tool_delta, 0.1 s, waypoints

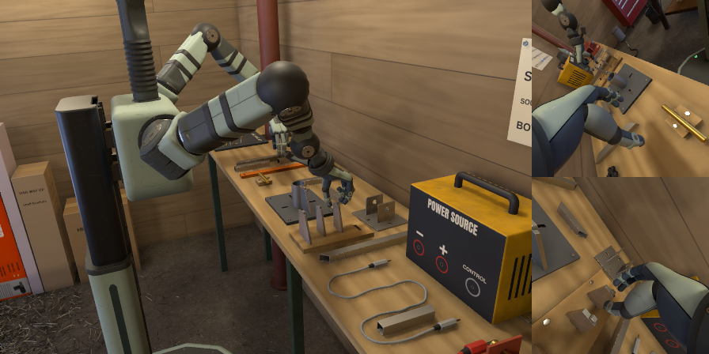R 155 476 1000, 0 100 0, 90 0 43, 28, tips 13 19 104, 20 60 105, 5 60 105, -8 34 56. L 14 446 1365, 0 100 0, -27 0 96, 66, tips 13 0 105, 20 -79 105, 5 -79 106, -8 -34 55. Base. Camera 572, -2 37 93, 100 6 0

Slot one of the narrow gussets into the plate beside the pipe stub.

R500500514501500499501t500500500i500501500m499501499r500500500 L500500500500500500501t500501500i500500500m500500500r500499499 B500500500
